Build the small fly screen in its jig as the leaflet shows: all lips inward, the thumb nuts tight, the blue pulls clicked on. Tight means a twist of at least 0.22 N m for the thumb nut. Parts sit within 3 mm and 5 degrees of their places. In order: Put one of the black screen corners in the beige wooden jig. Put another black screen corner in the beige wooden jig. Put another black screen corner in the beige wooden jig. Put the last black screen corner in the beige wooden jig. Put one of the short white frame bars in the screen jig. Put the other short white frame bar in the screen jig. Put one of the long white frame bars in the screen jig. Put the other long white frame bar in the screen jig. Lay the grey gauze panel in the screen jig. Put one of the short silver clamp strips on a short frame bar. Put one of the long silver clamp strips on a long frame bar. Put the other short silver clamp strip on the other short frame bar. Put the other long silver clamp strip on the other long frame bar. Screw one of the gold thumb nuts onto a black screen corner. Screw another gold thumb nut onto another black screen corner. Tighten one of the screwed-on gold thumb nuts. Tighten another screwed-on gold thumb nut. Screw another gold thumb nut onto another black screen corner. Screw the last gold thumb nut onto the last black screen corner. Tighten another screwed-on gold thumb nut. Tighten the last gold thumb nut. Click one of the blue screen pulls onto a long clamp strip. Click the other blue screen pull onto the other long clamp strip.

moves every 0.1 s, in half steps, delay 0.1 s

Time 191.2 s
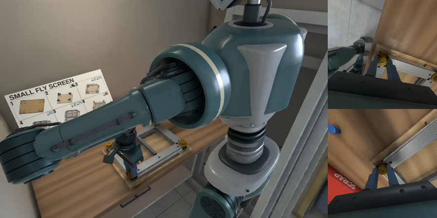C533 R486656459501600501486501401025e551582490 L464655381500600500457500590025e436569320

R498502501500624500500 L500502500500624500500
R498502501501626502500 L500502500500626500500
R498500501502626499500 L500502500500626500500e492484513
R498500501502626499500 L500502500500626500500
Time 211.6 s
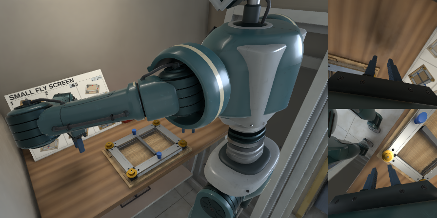C533 R529644431499600501400499503030e571595492 L410646405500600500431500573030e431566338

R565494547
R534498525
hold
hold
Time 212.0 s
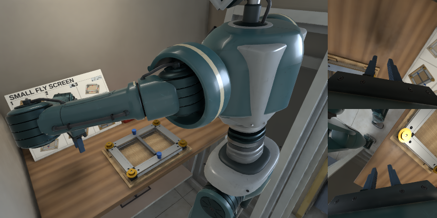C533 R538643437500600501400500503030e583590497 L410646405499600500431500573030e431565338

R500500500
hold
hold
hold
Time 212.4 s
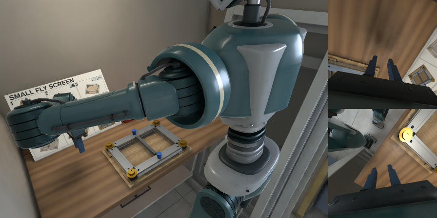C533 R538643437500600501400500503030e583590497 L410646405499600500431500573030e431565338

hold
hold
hold
hold
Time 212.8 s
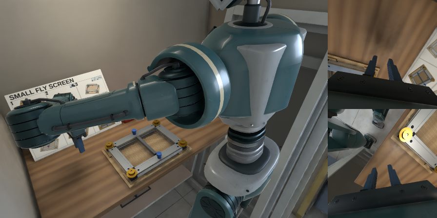C533 R538643437500600501400500503030e583590497 L410646405499600500431500573030e431565338

hold
hold
hold
hold
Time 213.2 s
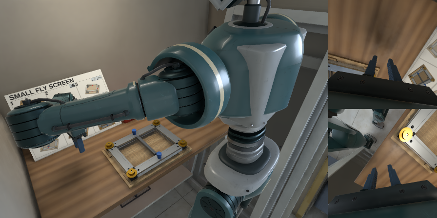C533 R538643437500600501400500503030e583590497 L410646405499600500431500573030e431565338

done
